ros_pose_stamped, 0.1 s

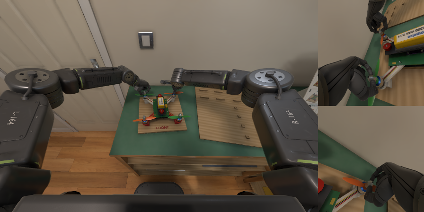R 647 -100 93, 0 1 -100, 97 -24 0, 4, tips 14 26 90, 16 50 91, 6 36 55, -8 33 50, -18 33 45. L 634 93 91, -1 2 -100, -71 70 2, 5, tips 14 -26 91, 18 -50 92, 5 -36 55, -8 -34 50, -18 -33 44. Base. Head 0 50. Camera 132 0 563, 64 0 -77, 0 -100 0
right_pose: {position: {x: 0.6468, y: -0.1005, z: 0.0933}, orientation: {x: -0.787, y: -0.618, z: -0.003, w: 0.005}}
right_gripper: {position: 0.0044}
right_thumb: {thumb_x: 0.0137, thumb_y: 0.0264, thumb_z: 0.0896}
right_index: {index_x: 0.0157, index_y: 0.0504, index_z: 0.0914}
right_middle: {middle_x: 0.0056, middle_y: 0.0363, middle_z: 0.0551}
right_ring: {ring_x: -0.0078, ring_y: 0.0334, ring_z: 0.0499}
right_little: {little_x: -0.0179, little_y: 0.0333, little_z: 0.0449}
left_pose: {position: {x: 0.6340, y: 0.0927, z: 0.0914}, orientation: {x: -0.386, y: 0.922, z: 0.013, w: 0.000}}
left_gripper: {position: 0.0047}
left_thumb: {thumb_x: 0.0143, thumb_y: -0.0257, thumb_z: 0.0907}
left_index: {index_x: 0.0180, index_y: -0.0498, index_z: 0.0921}
left_middle: {middle_x: 0.0053, middle_y: -0.0362, middle_z: 0.0552}
left_ring: {ring_x: -0.0084, ring_y: -0.0336, ring_z: 0.0497}
left_little: {little_x: -0.0180, little_y: -0.0335, little_z: 0.0445}
base: {forward: 0.0000, left: 0.0000, turn_left: 0.000}
head: {pan: 0.002, tilt: 0.871}

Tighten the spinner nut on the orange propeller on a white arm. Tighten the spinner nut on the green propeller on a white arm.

right_pose: {position: {x: 0.6471, y: -0.0984, z: 0.0925}, orientation: {x: -0.756, y: -0.655, z: 0.001, w: 0.002}}
right_gripper: {position: 0.0061}
right_thumb: {thumb_x: 0.0135, thumb_y: 0.0253, thumb_z: 0.0895}
right_index: {index_x: 0.0157, index_y: 0.0524, index_z: 0.0914}
right_middle: {middle_x: 0.0056, middle_y: 0.0363, middle_z: 0.0563}
right_ring: {ring_x: -0.0078, ring_y: 0.0335, ring_z: 0.0512}
right_little: {little_x: -0.0179, little_y: 0.0328, little_z: 0.0460}
left_pose: {position: {x: 0.6357, y: 0.0936, z: 0.0905}, orientation: {x: -0.216, y: 0.976, z: -0.001, w: 0.001}}
left_gripper: {position: 0.0000}
left_thumb: {thumb_x: 0.0153, thumb_y: -0.0307, thumb_z: 0.0887}
left_index: {index_x: 0.0180, index_y: -0.0448, index_z: 0.0891}
left_middle: {middle_x: 0.0053, middle_y: -0.0362, middle_z: 0.0539}
left_ring: {ring_x: -0.0084, ring_y: -0.0334, ring_z: 0.0482}
left_little: {little_x: -0.0179, little_y: -0.0332, little_z: 0.0439}
base: {forward: 0.0000, left: 0.0001, turn_left: 0.000}
